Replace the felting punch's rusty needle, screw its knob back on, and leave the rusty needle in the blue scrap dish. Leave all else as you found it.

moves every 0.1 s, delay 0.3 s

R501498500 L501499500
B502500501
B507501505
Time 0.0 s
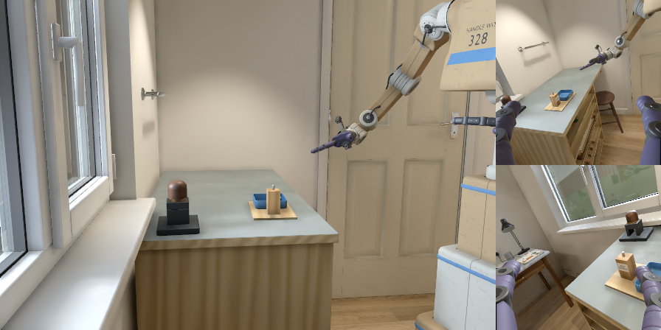C509 R572541621444507417426541554127t500426646i500574647e649485666 L632516495452507588587518546126t500575646i500426647e718502440

R501499499 L501499499 B514502510
B521503516
B527504520
B533505524
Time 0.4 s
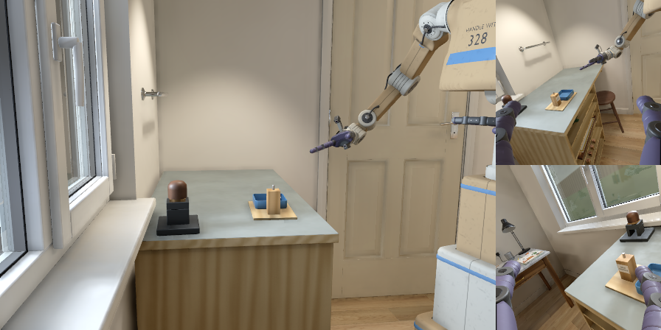C509 R569540618445507417426541552127t500426646i500574647e645485664 L630516493451507587586519547126t500575646i500426647e717502439

B540505529
B544506532
B546507534
B550508536
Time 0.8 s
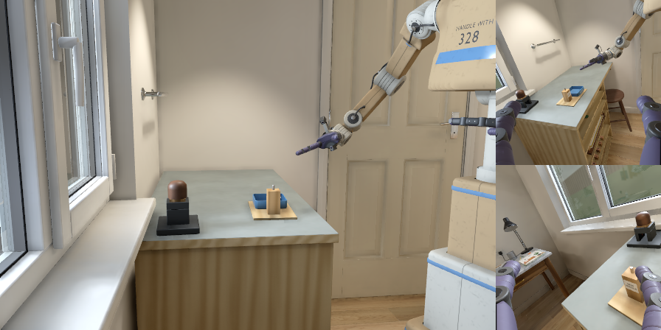C509 R553540603451507413422541547127t500426646i500574647e625485654 L622516482445507583583519553126t500575646i500426647e713502435

B551508537
B553508539
B551508538
B551508537
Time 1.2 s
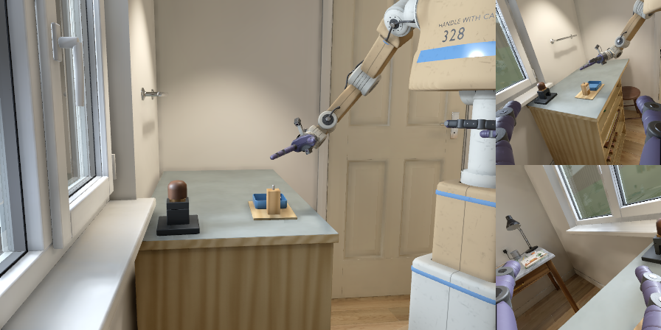C509 R529540578460507408418541539127t500426646i500574647e597485636 L611516465437507577577519561126t500575646i500426647e706502427

B548507534
B543506532
B538506529
B535505525
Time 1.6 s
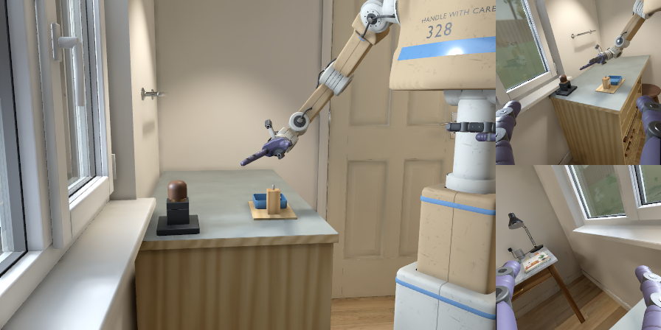C509 R508541549471507405414542530127t500426646i500574647e569485615 L602516446429507570570518569126t500575646i500426647e701502419

B529504520
B522503516
B515502511
B508501506
